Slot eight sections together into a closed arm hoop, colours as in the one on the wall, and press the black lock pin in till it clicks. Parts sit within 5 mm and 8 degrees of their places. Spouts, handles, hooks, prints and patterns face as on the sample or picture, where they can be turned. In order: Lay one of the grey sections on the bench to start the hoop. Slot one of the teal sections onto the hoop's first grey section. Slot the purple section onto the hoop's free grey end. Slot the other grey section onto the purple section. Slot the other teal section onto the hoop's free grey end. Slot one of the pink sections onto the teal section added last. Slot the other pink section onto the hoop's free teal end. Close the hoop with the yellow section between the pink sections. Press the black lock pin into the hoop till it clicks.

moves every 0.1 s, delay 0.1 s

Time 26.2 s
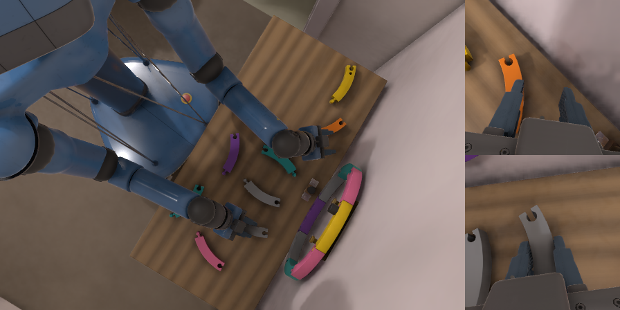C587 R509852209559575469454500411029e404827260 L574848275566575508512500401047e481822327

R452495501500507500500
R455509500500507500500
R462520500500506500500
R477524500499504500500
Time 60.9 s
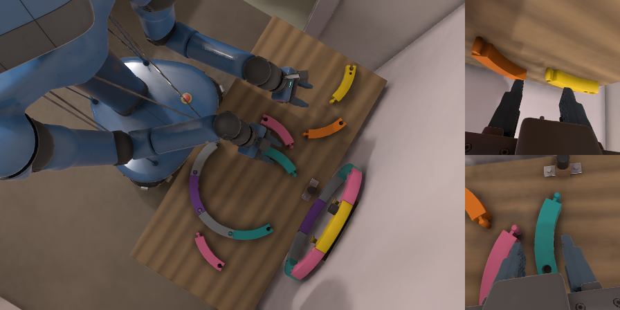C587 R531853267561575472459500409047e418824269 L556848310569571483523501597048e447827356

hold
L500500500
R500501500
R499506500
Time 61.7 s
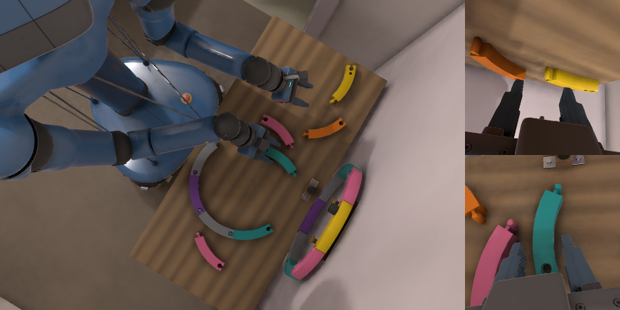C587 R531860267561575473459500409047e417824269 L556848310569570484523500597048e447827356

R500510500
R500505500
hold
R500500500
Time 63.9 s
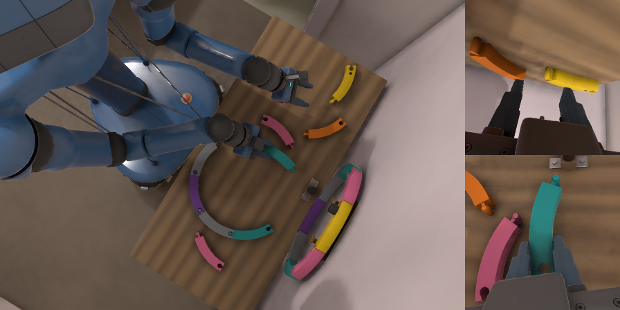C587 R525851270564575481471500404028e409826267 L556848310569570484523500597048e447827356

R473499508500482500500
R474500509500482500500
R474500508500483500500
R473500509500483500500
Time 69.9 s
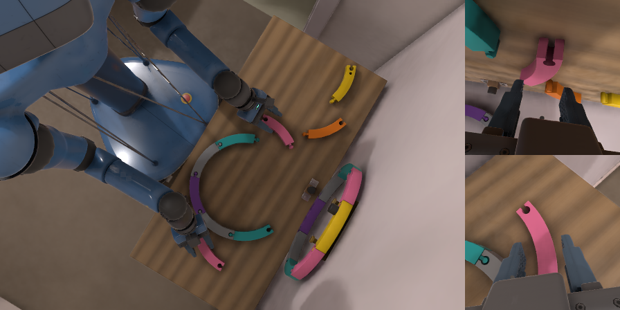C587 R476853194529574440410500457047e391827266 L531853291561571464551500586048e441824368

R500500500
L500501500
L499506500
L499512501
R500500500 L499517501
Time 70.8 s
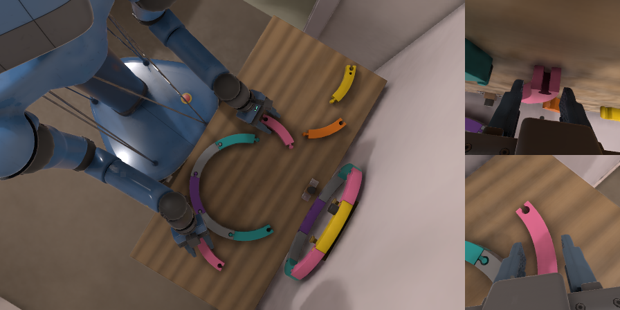C587 R476853194529574440410500457047e391827266 L531862291561571464551500586048e440823369

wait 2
L500500501500500500460
L500500500500500500460
L500500500500500500460
hold
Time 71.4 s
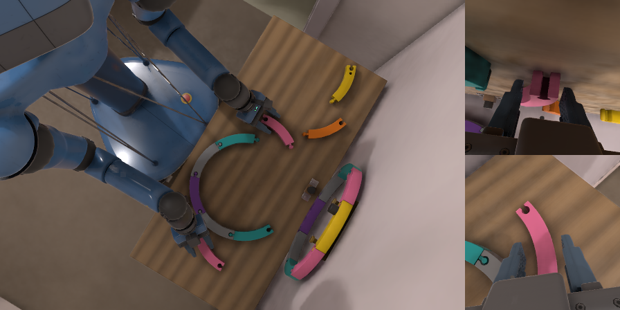C587 R476853194529574440410500457047e391827266 L531863291561571464551500586033e440823369

L500499500500500500467
hold
hold
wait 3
R500507500 L500490500
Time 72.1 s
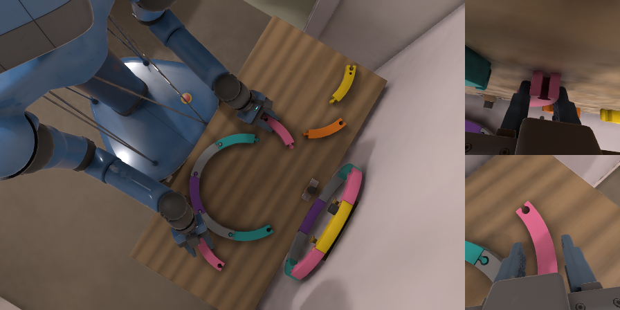C587 R476853194529574440410500457047e391827266 L531863291561571464551500586031e440823369

R500514500500501500500 L499480498500499499500
R500517500 L496473490500497500500
R500517501 L493472481500494500500
R500515501 L490483471500492500500
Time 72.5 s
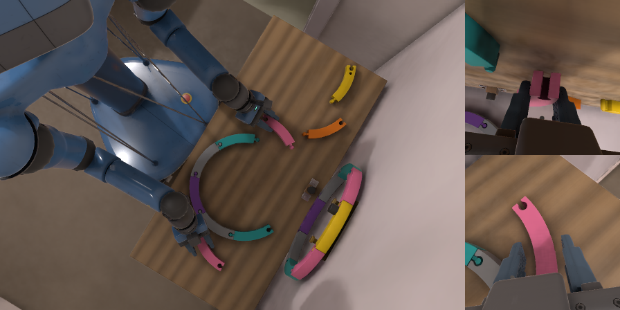C587 R476859194528574439409500458047e390827266 L530854288562571466548500588031e445825368

R500511500500500500460 L489497467500491500500
R500506500500500500460 L492508475500493500500
R500502500500500500460 L495512487500496500500
R500499500500500500460 L497508496
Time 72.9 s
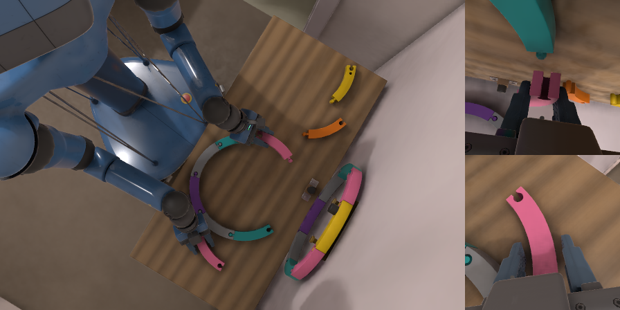C587 R477863194528574439409500458038e389827266 L526853276565571474537500593031e453826362

R499499500499500500469 L499502500
hold
L500500500
hold
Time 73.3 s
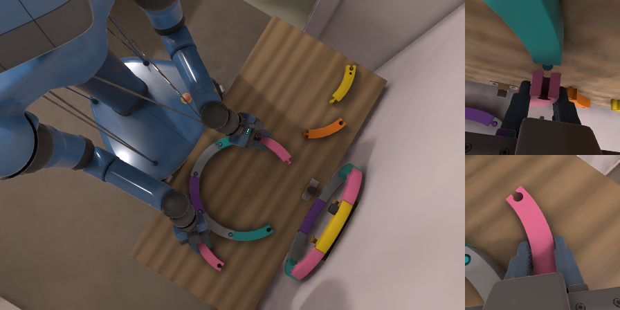C587 R476863194528574439409500458031e389827266 L526855276566571474537500593031e453826362

hold
hold
R500499501
hold
hold
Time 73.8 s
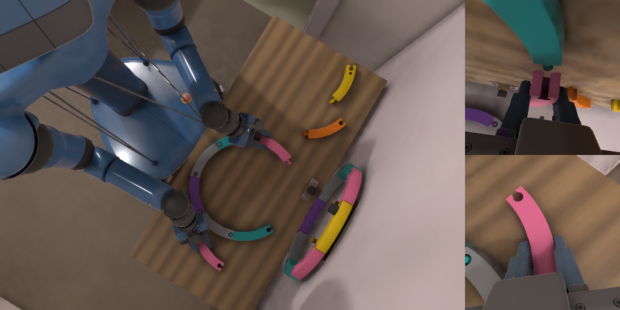C587 R476863194528574439409500458031e389827266 L526855276566571474537500593031e453826362

hold
L500502500499499500500
L500506500499498499500
L499508500
L499509500
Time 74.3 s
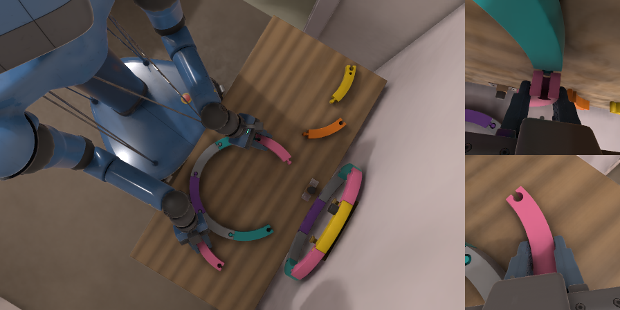C587 R476863194528574439409500458031e389827266 L526857276567570475535500594031e453826362

L500512500
L500516500
L500518501499500500500
L500520501
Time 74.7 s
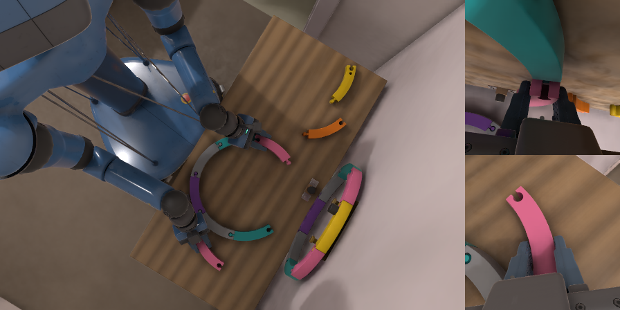C587 R476863195528574439409500458031e389827266 L525860276567569474535501594031e453826363

L500519501499500500500
L500518501500500499500
hold
L500514501500500501500
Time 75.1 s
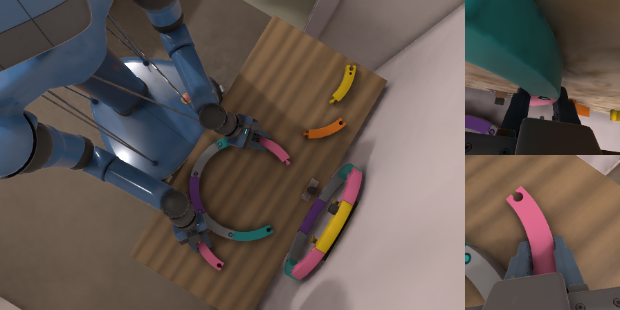C587 R476863195528574439409500458031e389827266 L525862275569567473535501594031e452826364

hold
hold
R502489499501499500500 L500509501501500502500
R504477500501497500500 L500505500
R511472502500492500500 L499502501501499501500
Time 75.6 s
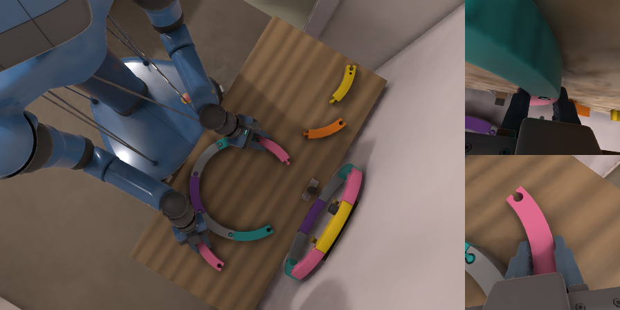C587 R477858195530574440410500456031e390827266 L525862275568568474535501594031e452826364

R518474504499487500500 L497499503500499500500
R521483505500484500500 L496498504
R521493506500482500500 L496499503500500500516
R522498507500481499500
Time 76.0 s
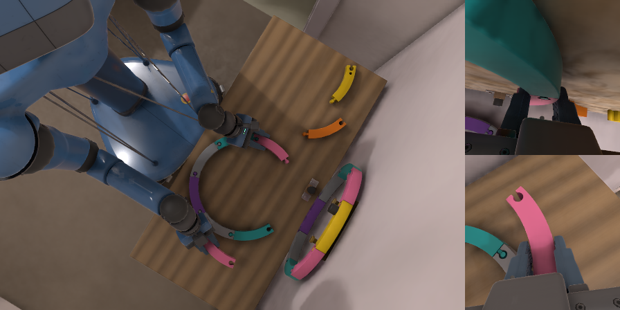C587 R486850197543574448423500436031e393828264 L524862277568568475534501594031e452826365

R522500507500482499500
R521500507500482500500
R521500507500482500500
R521499507500482500500
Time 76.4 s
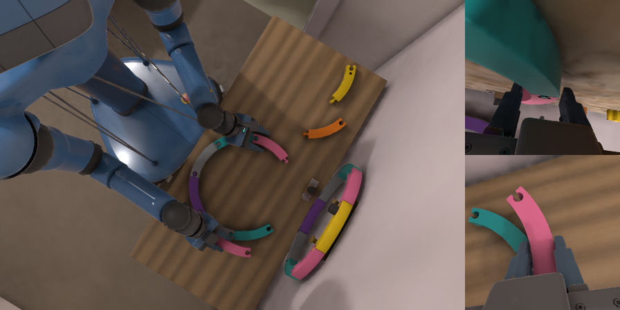C587 R495851200556574462444500417031e397827262 L524862277568568474534501594047e452826365

R521500507500482500500 L500498501
R521500508500482500500 L501488501499500501500
R521499508500481500500 L504477503498499503500
R520499508500481500500 L515473509493495509500
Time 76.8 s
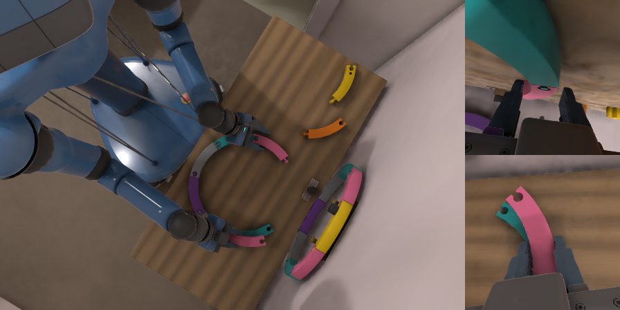C587 R505851203564574480470500405031e403827258 L525857277567569474534503594047e452826365

R520499507500482499500 L526475517487490516500
R520500507500483499500 L534485523484486521500
R519500507500483500500 L538496526483485524500
R519499508500482500500 L541501527484483526500
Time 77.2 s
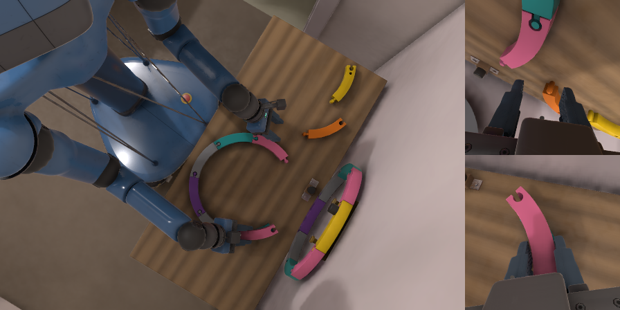C587 R514851206567574497496500400031e410825252 L538850287549581467511532594047e452827356

R519499508500482500500 L541501527485482528500
R519500507500482500500 L541500528486481529500
R519500507500482500500 L541500529488481529500
R519499508500482500500 L541499528490481529500
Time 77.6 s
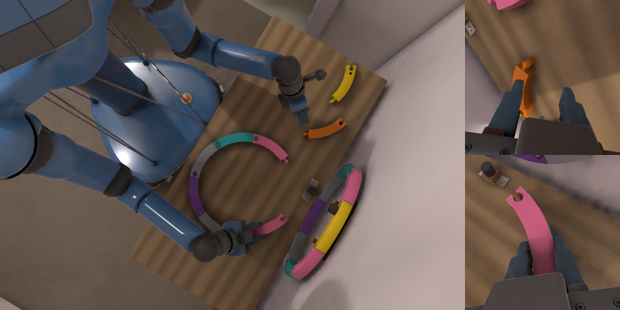C587 R522851210565574516524500403031e420821246 L557851299522588459467546582047e472826346

R519499508500482500500 L541499528492481529500
R518499508500482500500 L541498529494480530500
R517500507500482500500 L540498528496481530500
R516501506500484500500 L537499526498483528500
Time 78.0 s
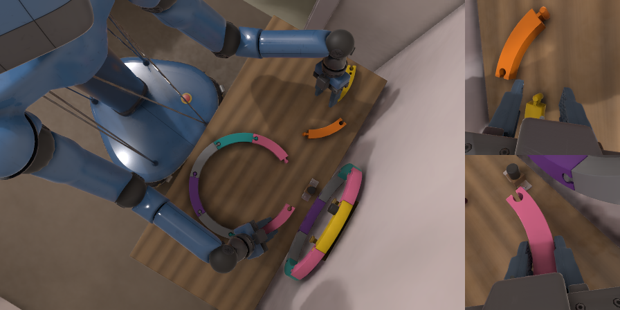C587 R531851213557574535553500415031e431815238 L577850313491587451424526560047e501817346

R514503506500486500500 L533501523499485525500
R511506505500488500500 L527503520500488521500
R508510504500491500500 L519508515500491516500
R505510502500494500500 L511509509501494510500
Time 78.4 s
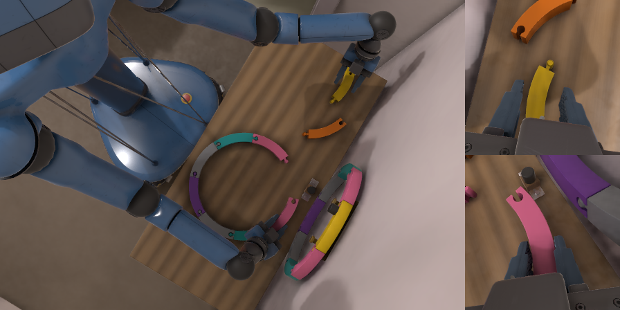C587 R536854215551574544566500425031e439808234 L587852320475581448412503547047e522802350

L504505503
hold
hold
L499500500
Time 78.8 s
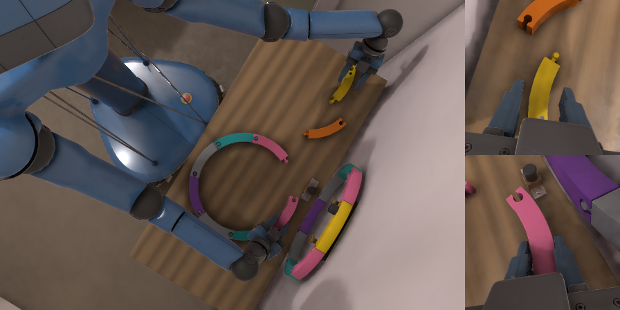C587 R536855215550574545567500426031e441807233 L588853321474581448411500545047e524800351

hold
hold
L500501500
hold
hold
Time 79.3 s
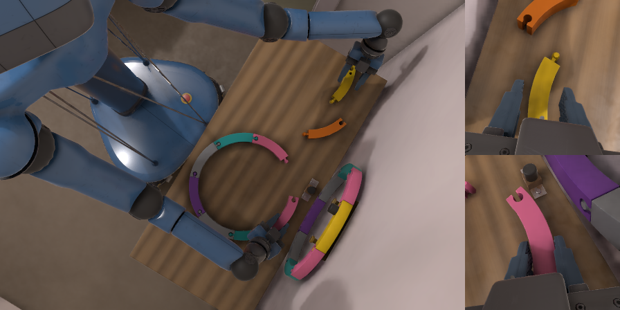C587 R536855215550574545567500426031e441807233 L589853321474581448411500545047e524800351

hold
R500502502
R501506503501501499500 L499501501
R501508502 L499506501
R500508501 L500512500
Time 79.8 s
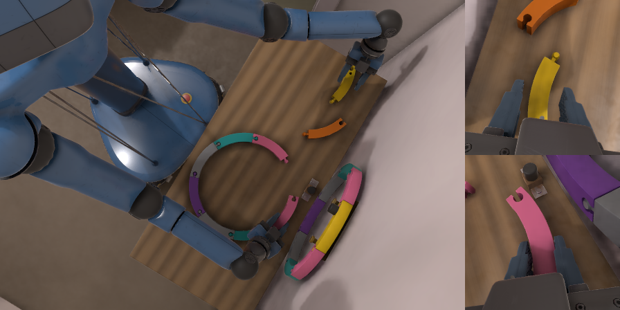C587 R537857216550574545567500425031e440807233 L588854321474581448411500545047e524800351

R500511500 L500516500
R499512500 L500517500499500500500
R499511500501500500500 L500515500
R500510500501500499500 L500510500500500500460
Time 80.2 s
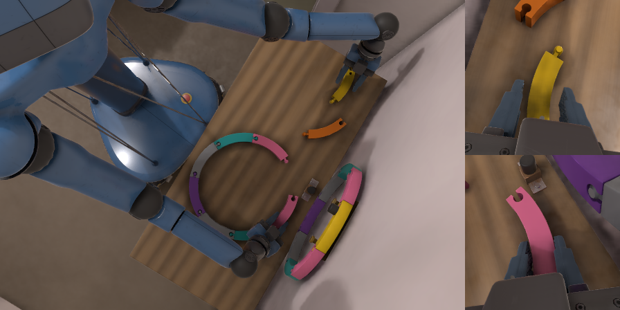C587 R536862216551573545567500425031e441807233 L588861321473581447411500545047e525798351

R500509500501500499500 L500505500501500500460
R499512500502500499500 L500501500500500500460
hold
R498513500
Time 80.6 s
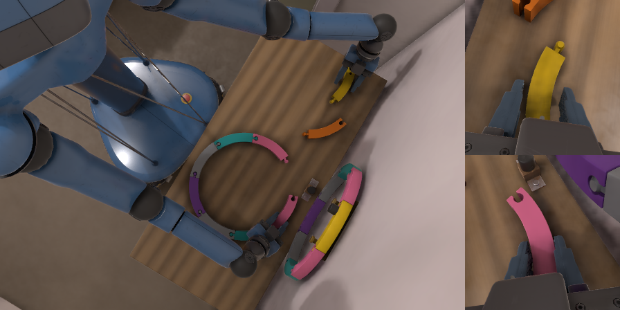C587 R537863216552572546567500425031e442805232 L588862322474581447411500545043e526797351

L502502498501500500464
hold
hold
hold
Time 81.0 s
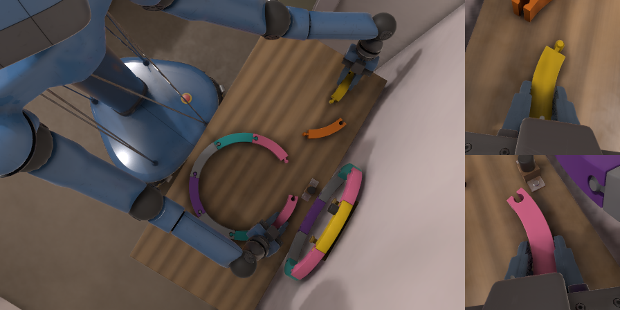C587 R537863216552572546567500425030e442806232 L588862322474581447411500545029e526798351

L502502498
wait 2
R499506500501499500500 L501490496
R499500499 L499479492500498500500
R499498498500499500500 L491473480500495501500
R499498498500498500517 L481472468500492501500
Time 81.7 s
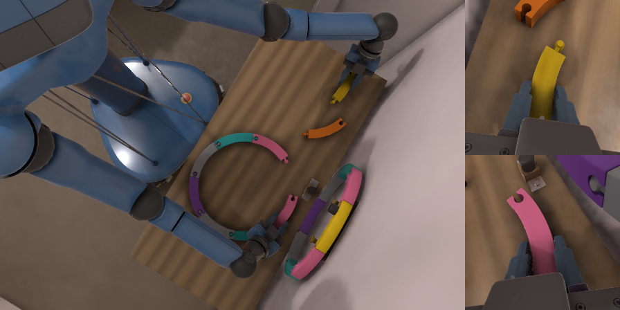C587 R537863216551572547567500426031e441807232 L588857319475581447410500543029e521803349

L475481460500490500500
L473492455499489500500
L473498453499489500500
L473500452499489500500
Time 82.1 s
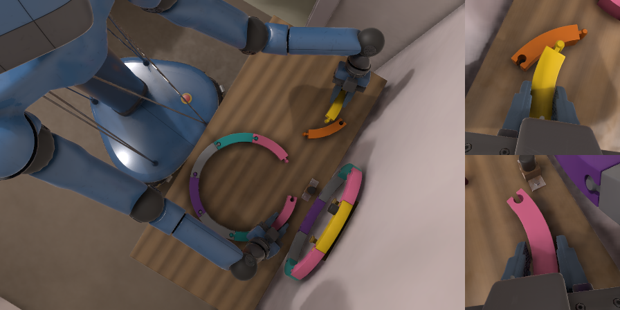C587 R536862215551572548568500427048e442806231 L577850301484581444404500528029e506814343

L473500453499488500500
R499499500 L473499453499488500500
R499492500 L473499453499488500500
R499484500 L473499454499488500500
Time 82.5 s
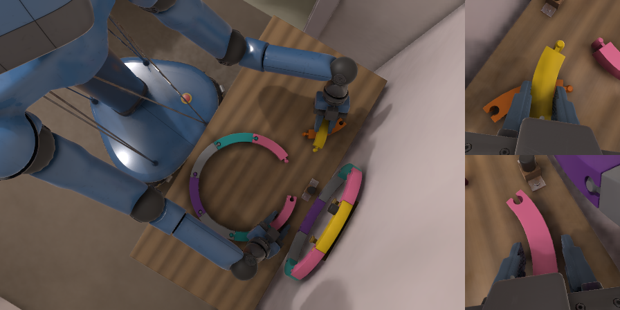C587 R537861215550572548568500427048e441806232 L563850277496581441400500508029e492820338

R500476501 L473500454500488500500
R500472502500501500500 L473500454500489500500
R501476502 L474502455499489500500
R501483502500501500500 L476505459499489500500
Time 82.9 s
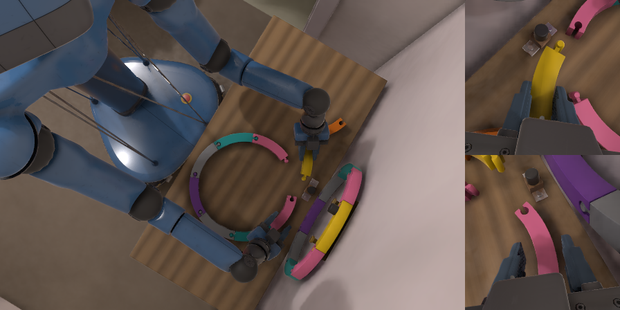C587 R537851216551572547568500426048e440807233 L553851259505581442400500492029e483822334

R501490501 L482509470500492500500
L488511482500496500500
L495508492499498500500
hold
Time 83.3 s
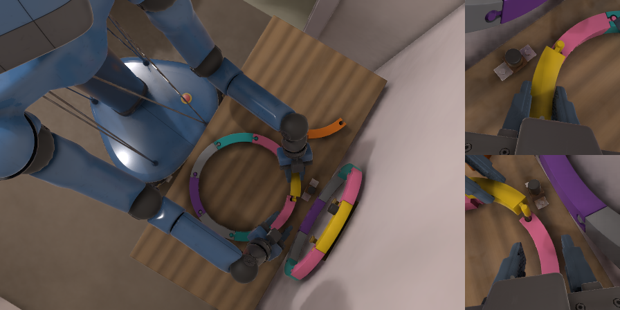C587 R537848216551572547567500426048e440807233 L546855247511581442402501482029e480823332

hold
hold
hold
hold
hold
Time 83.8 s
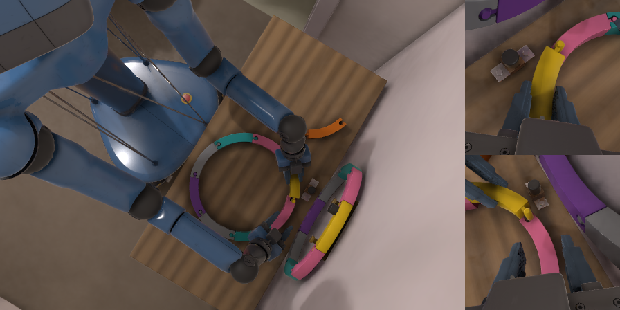C587 R537848216551572547567500426048e440807233 L546855247511580442402500482029e480823332

L500498500
hold
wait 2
L499501503500501500500
L498502505
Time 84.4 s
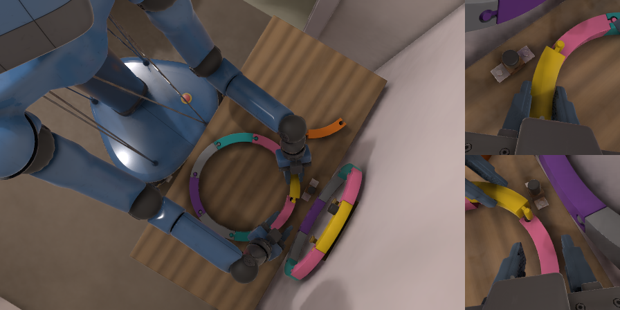C587 R537848216551572547567500426048e440807233 L546855247511580442402501482029e480823332

L498504504
L499506502
L500509501
L499512501501500500500
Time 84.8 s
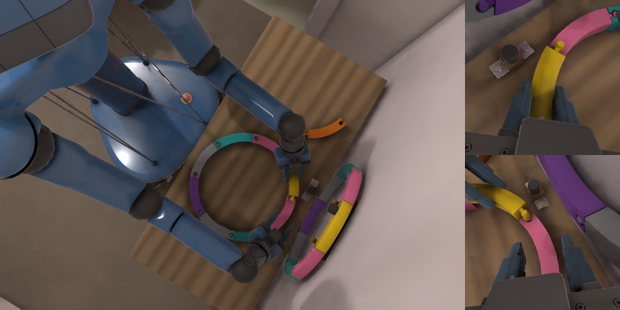C587 R537848216551572547567500426048e440807233 L546857248511580441402501482029e479824333

L499515501
L499515500
L499518500
L499522500
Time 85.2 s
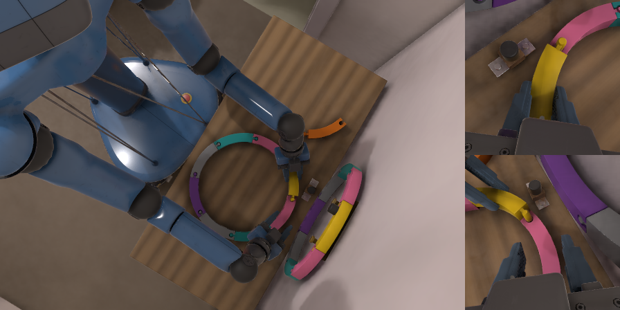C587 R536847217552572547567500426048e440807233 L546859248512580441402501482029e479823333

L499527500
L499530500
L499530500
hold
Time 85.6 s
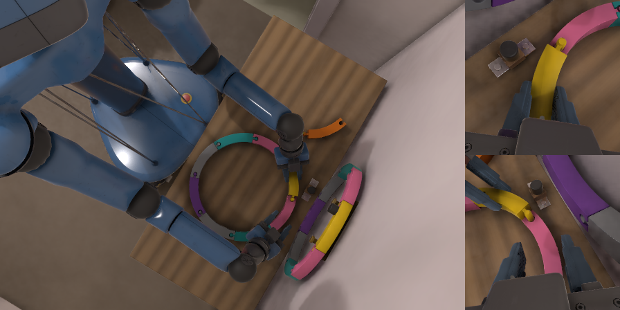C587 R536847217552572546567499426048e440807233 L546859248512580441402502482029e479823333

hold
L499533499506501502500
R504503498 L499536499510500502500
L499537499511500502500
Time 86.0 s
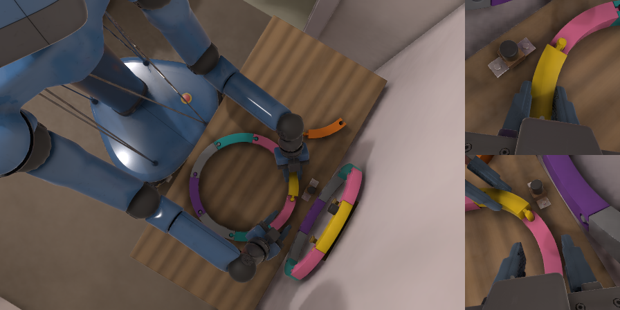C587 R536847217552572546567499426048e440807233 L546861248512581443402503482029e479823332

L499535499512500501500
hold
L499531500507500502500
hold
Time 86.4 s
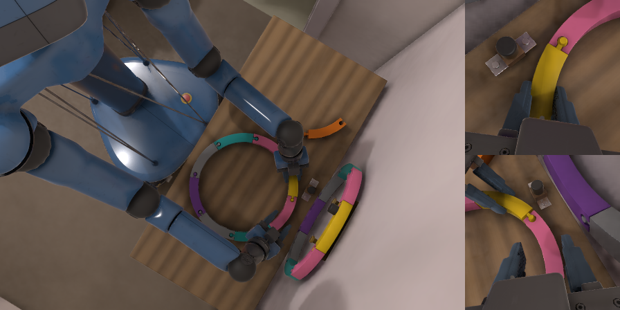C587 R536847217552572546567499426048e440807233 L546862248513585449402505482028e481822330

hold
L499531500507500501500
L500531499509500501500
hold
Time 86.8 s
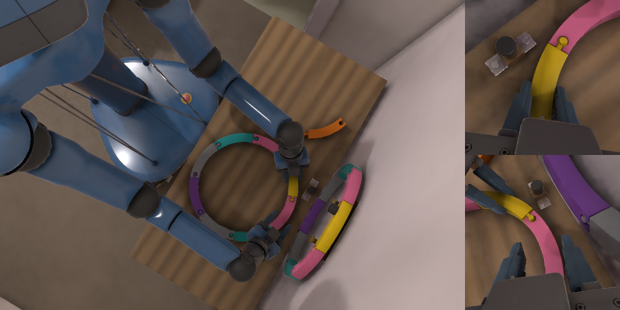C587 R536847217552572546567499426048e440807233 L546863248514586451402505482028e481822329

L500530500506500502500
L500529500
hold
R505504498500500500500 L500527500505500502500
R507504500495497497500 L499514500503500501500
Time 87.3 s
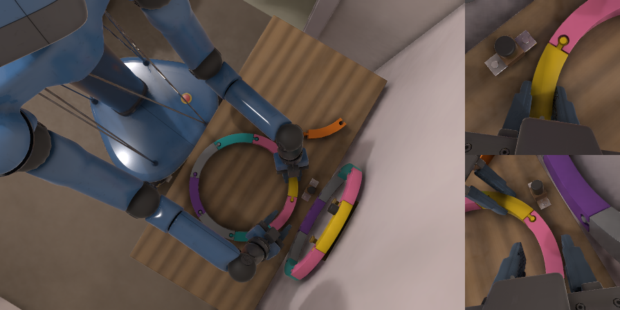C587 R536847217552572546567499426048e440808233 L546863248514587453402506482028e481822329

R509505503488494495500 L499501501501499501500
R510504507481490492500 L499498501500499501500
R509502512476486490500 L499498502500499500519
R508501514472484489500 L498498502
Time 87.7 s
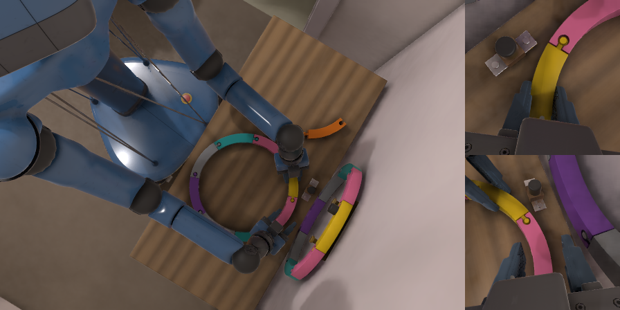C587 R541849220555577532577468444048e439811239 L546863248514587453402506481028e480823330

R509501513471483490500
R511502512471483492500
R512503512471483493500
R511503513470483494500
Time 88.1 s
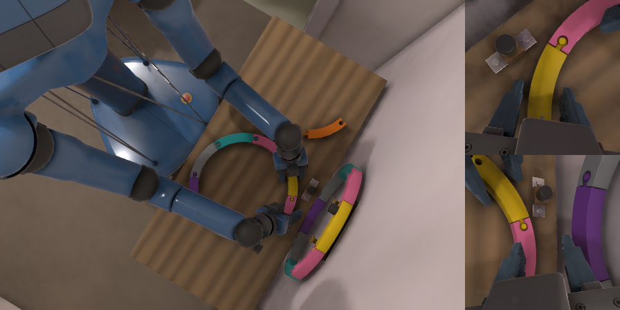C587 R545849225559580514581444481048e437814247 L546862248514587453402506481047e480823330

R510502513470483495500 L500499501
R510501513470483497500 L500490502
R510501512470483498500 L500481505499500500500
R511501512470483499500 L501475515498500500500
